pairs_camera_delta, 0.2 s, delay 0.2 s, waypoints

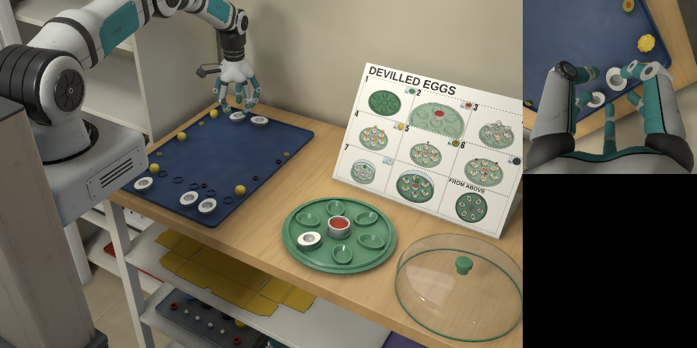R -69 -202 1658, 4 82 57, 62 -47 63, 61, tips 0 -38 147, 37 -12 147, 22 31 147, -23 31 147, -37 -12 147. Base. Camera 867, -4 -81 -58

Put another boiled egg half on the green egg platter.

position x=-4 y=-5 z=+14 rotation rx=+0.8 ry=+0.3 rz=+0.3 grip=+1 thumb thumb_x=+0 thumb_y=+0 thumb_z=+0 index index_x=+0 index_y=+0 index_z=+0 middle middle_x=+0 middle_y=+0 middle_z=+0 ring ring_x=+0 ring_y=+0 ring_z=+0 little little_x=+0 little_y=+0 little_z=+0 | base forward=+0 left=+0 turn_left=+0.0
